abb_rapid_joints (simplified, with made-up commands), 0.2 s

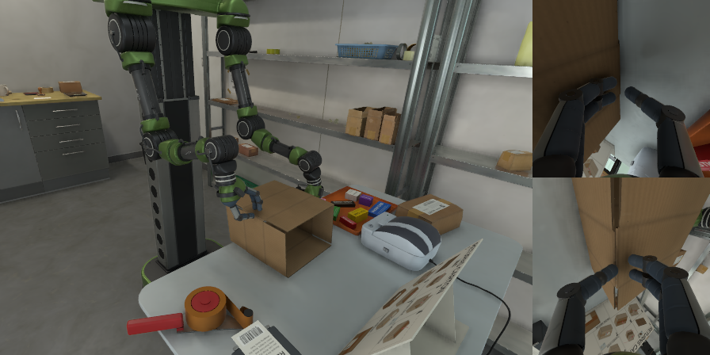R joints -2 12 95 -2 -94 -88, 578 -118 196, 17 62 -76, -14 78 61, 14, tips 0 -13 143, 12 18 146, -12 18 146. L joints 2 12 72 -11 -71 -88, 577 194 44, 19 -48 -86, 9 88 -47, 11, tips 0 14 143, 12 -15 147, -12 -14 145. Torso joints 662. Base. Camera 1181 -697 666, -64 67 -39, 71 70 4
T_ROB_R: MoveAbsJ [-2.5,11.8,95.2,-2.0,-94.3,-87.7], v10, fine, tool0;
T_ROB_R: g_MoveTo 14.0;
T_ROB_R: Set_thumb [0.0,-13.0,142.6];
T_ROB_R: Set_index [11.5,18.1,146.2];
T_ROB_R: Set_middle [-11.5,18.1,146.2];
T_ROB_L: MoveAbsJ [2.3,11.7,71.7,-11.5,-71.3,-87.8], v10, fine, tool0;
T_ROB_L: g_MoveTo 11.0;
T_ROB_L: Set_thumb [0.0,13.6,143.3];
T_ROB_L: Set_index [11.5,-14.6,147.2];
T_ROB_L: Set_middle [-11.5,-14.4,144.8];
Set_torso [662.0];
Set_base [0.0,0.0,0.0];

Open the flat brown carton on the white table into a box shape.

T_ROB_R: MoveAbsJ [-8.3,11.9,92.1,-1.9,-91.9,-82.3], v300, fine, tool0;
T_ROB_R: g_MoveTo 11.3;
T_ROB_R: Set_thumb [0.0,-9.4,143.1];
T_ROB_R: Set_index [11.5,18.4,146.3];
T_ROB_R: Set_middle [-11.5,18.4,146.3];
T_ROB_L: MoveAbsJ [3.2,11.2,72.9,-12.1,-71.9,-88.6], v40, fine, tool0;
T_ROB_L: g_MoveTo 20.3;
T_ROB_L: Set_thumb [0.0,14.6,145.3];
T_ROB_L: Set_index [11.5,-18.6,150.2];
T_ROB_L: Set_middle [-11.5,-17.4,147.8];
Set_torso [660.7];
Set_base [0.1,0.0,0.0];
